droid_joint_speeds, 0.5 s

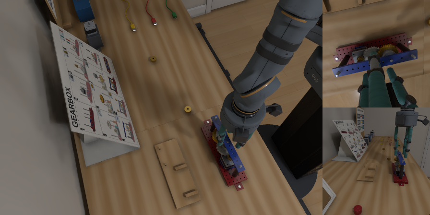R joints 64 -94 36 122 -7 26 -8, 404 13 115, 0 0 -100, 51 -86 0, 46. Torso joints 823. Base. Camera 666 251 868, -12 -48 -87, -95 32 -5

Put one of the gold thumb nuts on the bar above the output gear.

[0.17, 0.44, -0.14, 0.00, -0.03, 0.15, -1.11, 0.64, 0.000, 0.000, 0.000, 0.000]
